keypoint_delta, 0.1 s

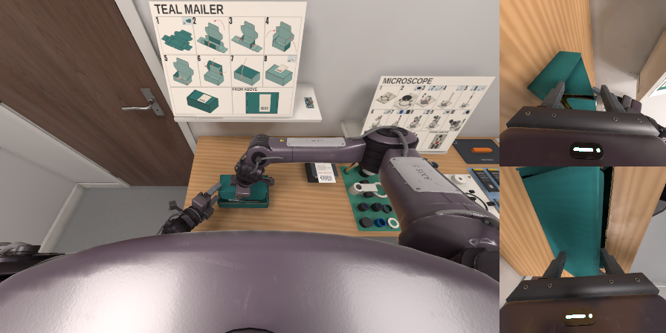R -47 638 264, -24 96 11, -2 11 -99, 67. L -132 638 247, 47 40 79, 24 -92 32, 69. Base. Head 0 60. Camera 755, 0 87 50, 100 0 0

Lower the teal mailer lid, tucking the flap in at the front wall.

R500503497500494508500501518 L500502501501497500499504497 B500500500 E500500
